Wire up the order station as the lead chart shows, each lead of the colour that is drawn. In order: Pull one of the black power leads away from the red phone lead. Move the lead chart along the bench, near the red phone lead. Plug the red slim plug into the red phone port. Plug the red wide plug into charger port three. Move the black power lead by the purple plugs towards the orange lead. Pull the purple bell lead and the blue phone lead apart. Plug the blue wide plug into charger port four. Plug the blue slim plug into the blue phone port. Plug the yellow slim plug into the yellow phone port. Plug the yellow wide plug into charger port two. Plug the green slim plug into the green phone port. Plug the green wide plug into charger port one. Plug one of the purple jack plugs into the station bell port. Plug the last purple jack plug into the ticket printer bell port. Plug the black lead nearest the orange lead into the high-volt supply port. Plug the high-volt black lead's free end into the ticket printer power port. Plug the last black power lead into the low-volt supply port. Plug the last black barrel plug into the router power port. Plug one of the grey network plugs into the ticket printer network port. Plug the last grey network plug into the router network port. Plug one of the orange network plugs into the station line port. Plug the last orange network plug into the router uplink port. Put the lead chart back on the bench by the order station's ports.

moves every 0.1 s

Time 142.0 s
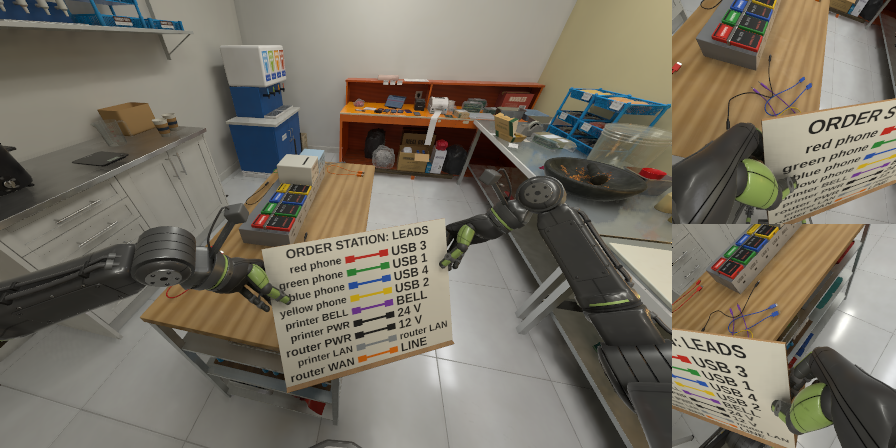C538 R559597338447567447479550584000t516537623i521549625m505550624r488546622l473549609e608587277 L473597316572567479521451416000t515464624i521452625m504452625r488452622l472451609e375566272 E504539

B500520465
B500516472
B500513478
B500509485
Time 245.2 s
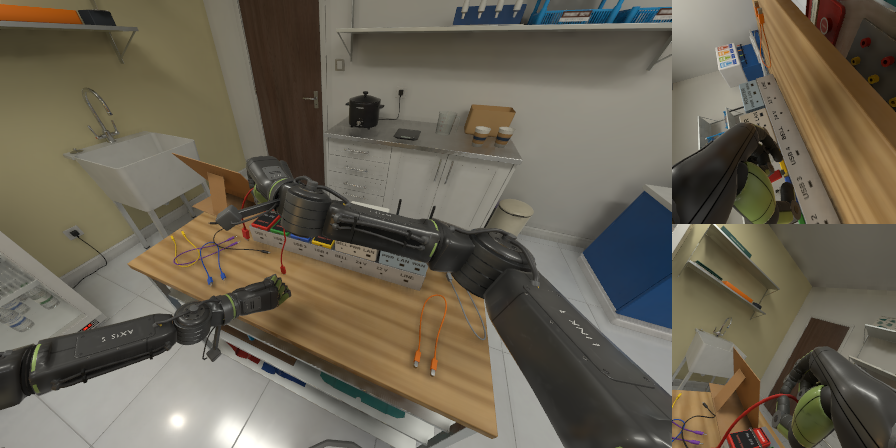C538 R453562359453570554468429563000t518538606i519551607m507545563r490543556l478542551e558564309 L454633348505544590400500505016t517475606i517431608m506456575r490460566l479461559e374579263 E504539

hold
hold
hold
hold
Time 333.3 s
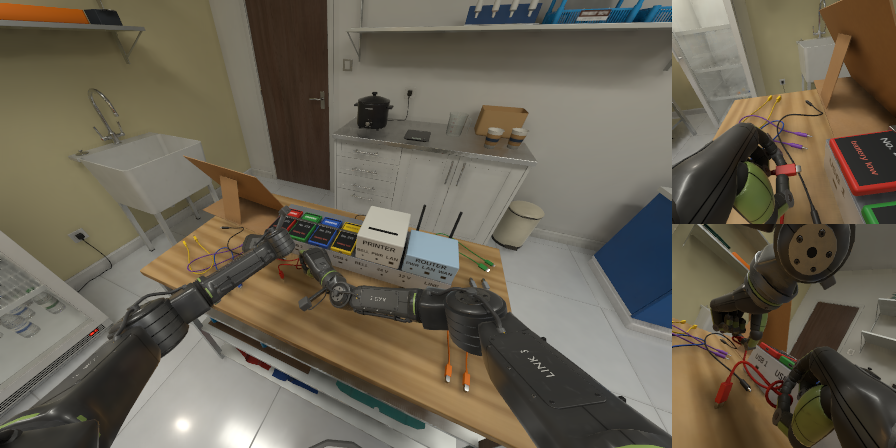C538 R470642375453570554468429563000t519540605i520549606m507545562r490543556l478542551e559591300 L435636387498586552598511486000t515464604i518443609m506455562r490457556l478459551e416597296 E504539

hold
L503498507499499500500
L506498514498499500500
L508498516498499500500
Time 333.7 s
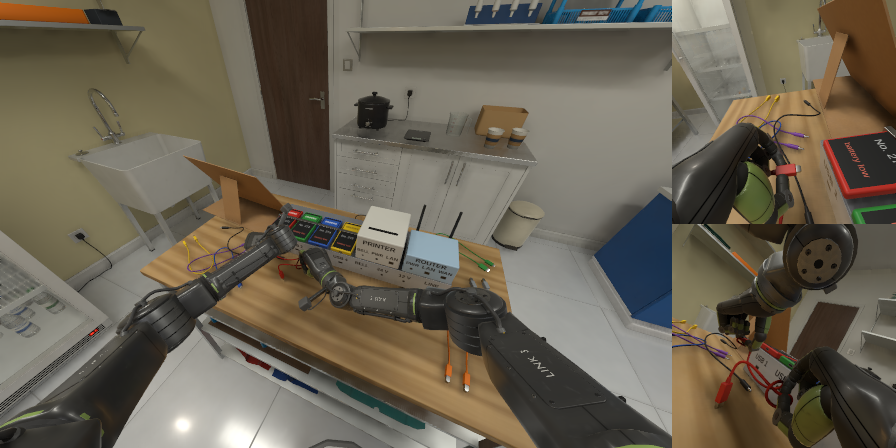C538 R470642375453570554468429563000t519540605i520549606m507545562r490543556l478542551e559591300 L437636391498587550599510486000t515464604i518443609m506455562r490457556l478459551e420596299 E504539

L507498514
L506497512
L505498509
hold
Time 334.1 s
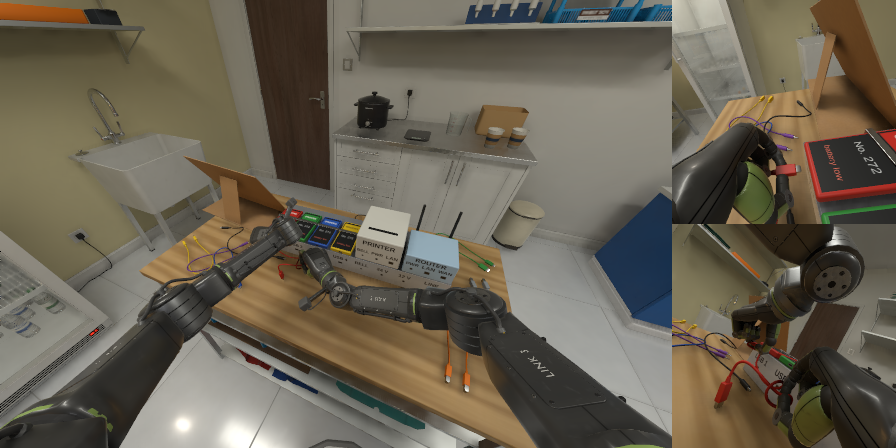C538 R470642375453570554468430563000t519540605i520549606m507545562r490543556l478542551e559591300 L439636397498587549599510487000t515464604i518443609m506455562r490457556l478459551e427593302 E504539

L501498500
hold
hold
L501498500
L502498501
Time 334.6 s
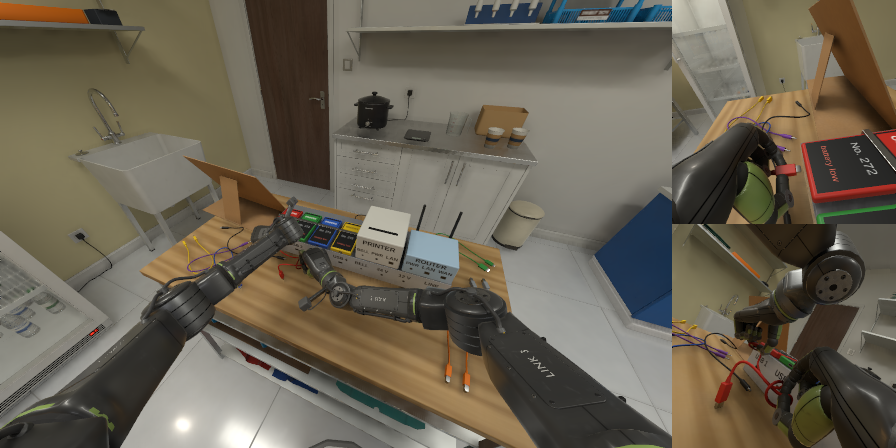C538 R470642375453570554468429563000t519540605i520549606m507545562r490543556l478542551e559591300 L439636397498587549599510487000t515464604i518443609m506455562r490457556l478459551e427593303 E504539

L502498501
L502498501
L501498501
L501498501
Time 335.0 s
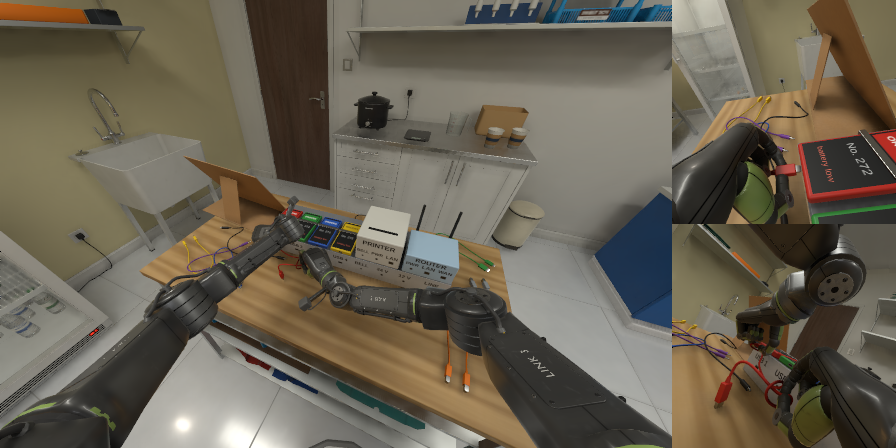C538 R470642375453570554468429563000t519540605i520549606m507545562r490543556l478542551e559591300 L439636398498587549599510487000t515464604i518443609m506455562r490457556l478459551e428592303 E504539

hold
L502499500
L501499500
L500498501
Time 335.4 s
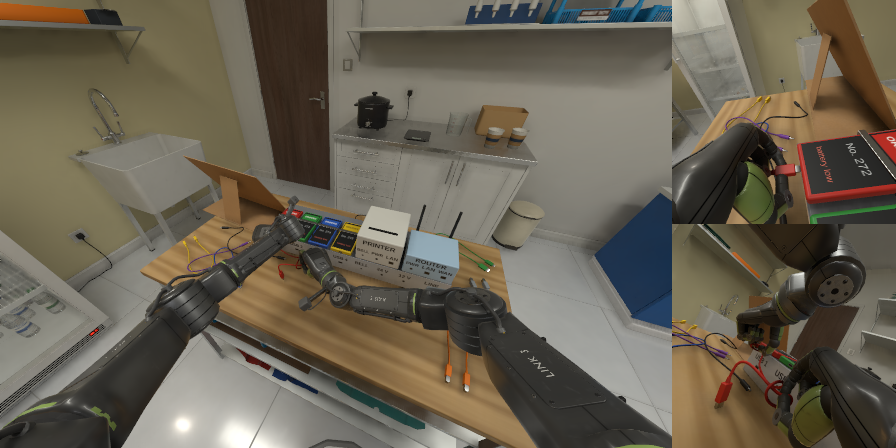C538 R470642375453570554468429563000t519540605i520549606m507545562r490543556l478542551e559591300 L439636399498587549599510487000t514463604i518443609m506455562r490457556l478459551e429592304 E504539

L501499500
L503499500
L504498500
L505496500
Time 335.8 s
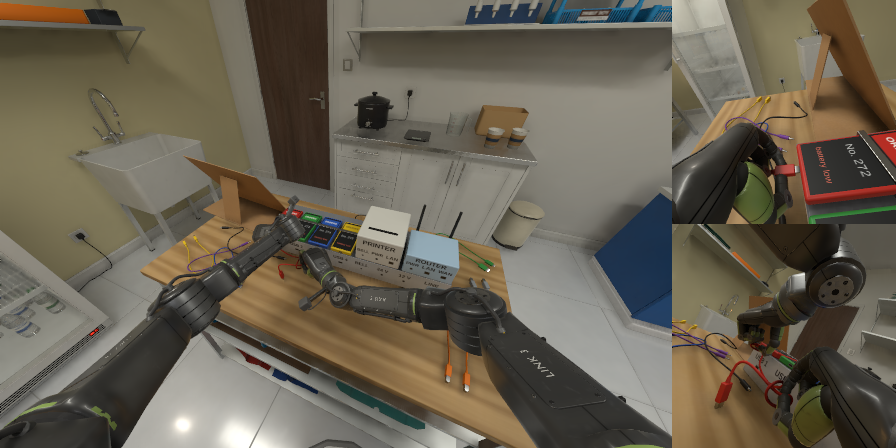C538 R470642375453570554468429563000t519540605i520549606m507545562r490543556l478542551e559591300 L440636399497587549599510487000t514463604i518443609m506455562r490457556l478459551e430592304 E504539

L503496500
hold
L503498501
L504498501
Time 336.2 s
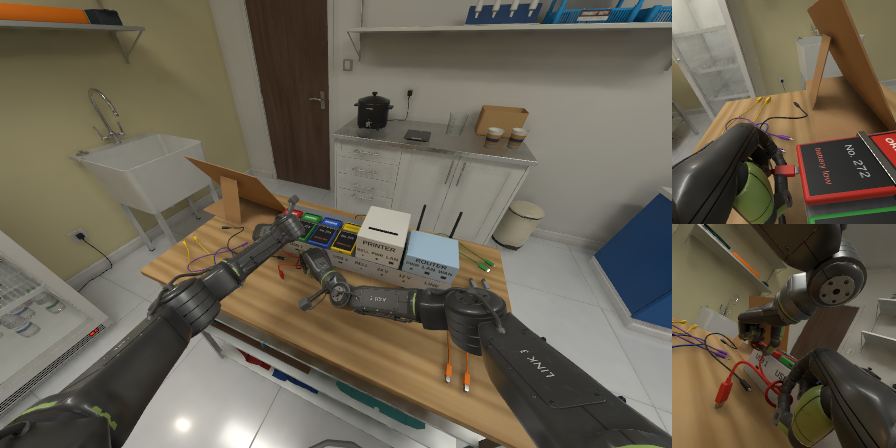C538 R470642375453570554468429563000t519540605i520549606m507545562r490543556l478542551e559591300 L440635399497587549599510487000t513463604i518443609m506455562r490457556l478459551e430592304 E504539

hold
hold
L504498502501499499500
L505498502501496498500
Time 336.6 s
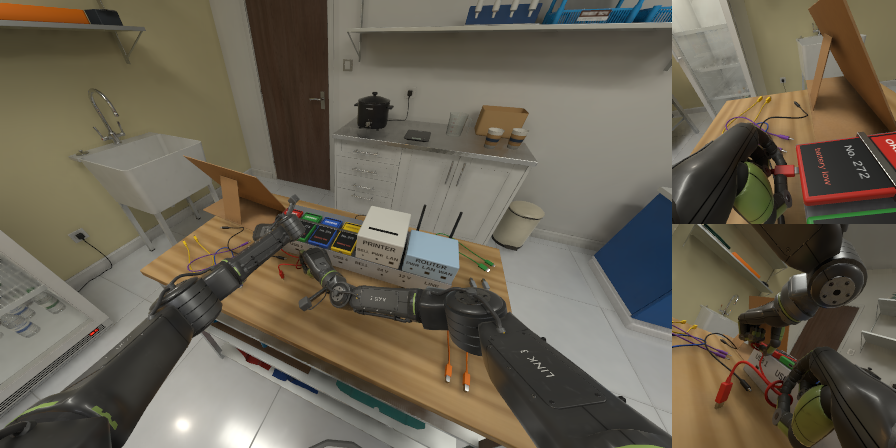C538 R470642375453570554468429563000t519540605i520549606m507545562r490543556l478542551e559591300 L440635400497587550599509489000t513463604i518443609m506455562r490457556l478459551e431592305 E504539

L506497503501495498500
L507497503502496498500
L508497504502497499500
L507498504501498499500
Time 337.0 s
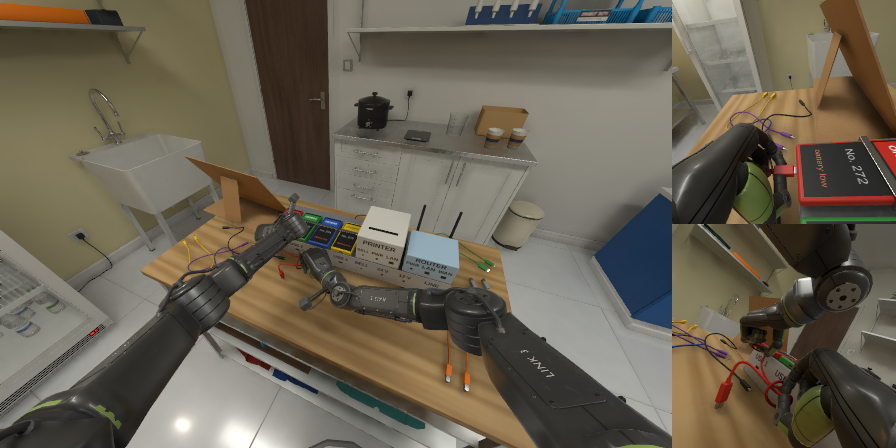C538 R470642375453570554468429563000t519540605i520549606m507545562r490543556l478542551e559591300 L441635401496586551600507496000t512462603i518443609m506455562r490457556l478459551e434591306 E504539

L506497505
L505497505500499499500
L506496505
L506496505500499499500t508483492i505522484
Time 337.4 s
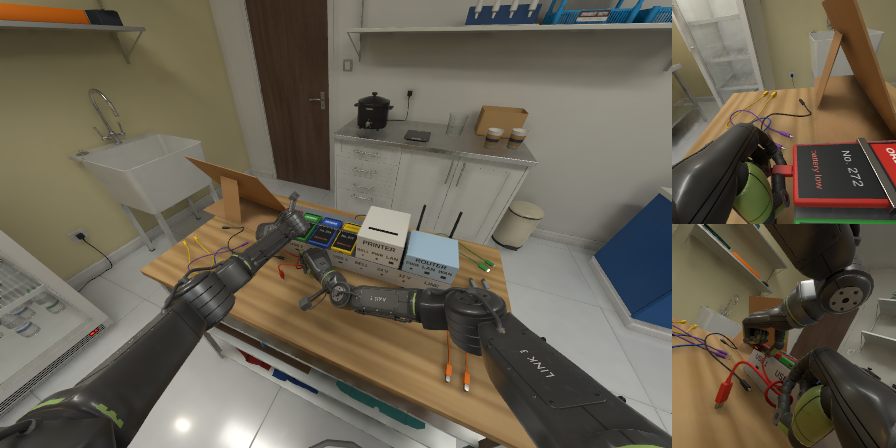C538 R470642375453570554468429563000t519540605i520549606m507545562r490543556l478542551e559591300 L441635402496586550600506498000t511461602i518443609m506455562r490457556l478459551e437590307 E504539

L506495504
L507495503
R501499500 L506496504
hold
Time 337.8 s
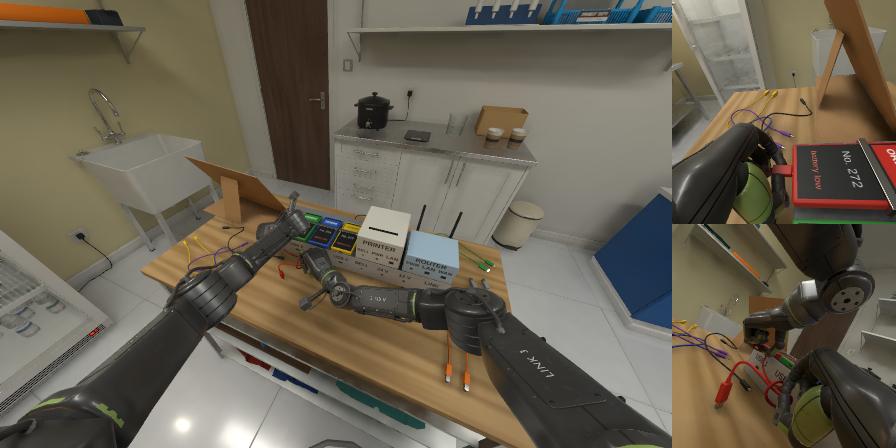C538 R470642375453570554468429563000t519540605i520549606m507545562r490543556l478542551e559591300 L441635402496586550600506499000t511461602i518443609m506455562r490457556l478459551e438589307 E504539

hold
L504497502
L503497500
L502498499
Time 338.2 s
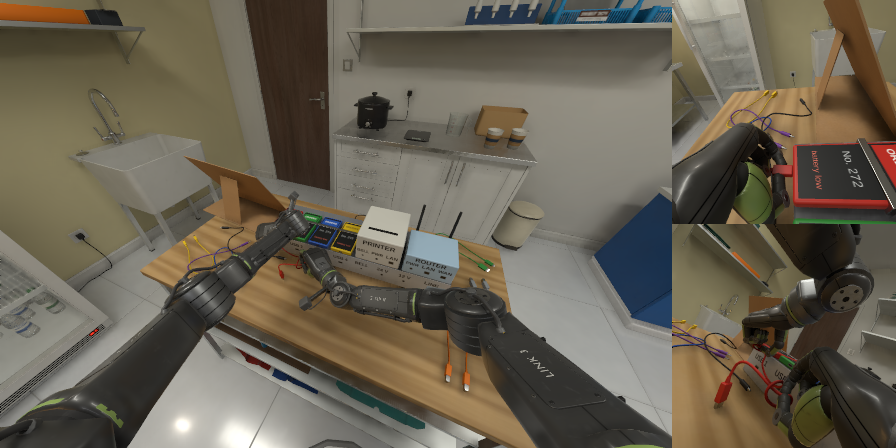C538 R470642375453570554468429563000t519540605i520549606m507545562r490543556l478542551e559591300 L441635401496586550600506498000t511462603i519443609m506455562r490457556l478459551e437590307 E504539

L502498498
L501498498
L501499498
hold
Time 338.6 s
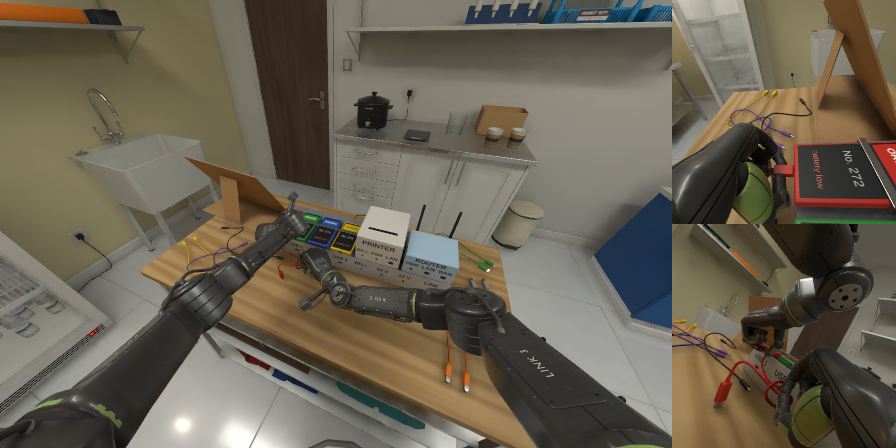C538 R470642375453570554468429563000t519540605i520549606m507545562r490543556l478542551e559591300 L441635401496586551600506498000t512462603i519443609m506455562r490457556l478459551e435590306 E504539

L502499499
Lt507489495i503515489m500500503r500500502l500500501
Lt506500502i501502495m500501506r500501503l501502505
L501498500t505509504i499493498m500503509r500502508
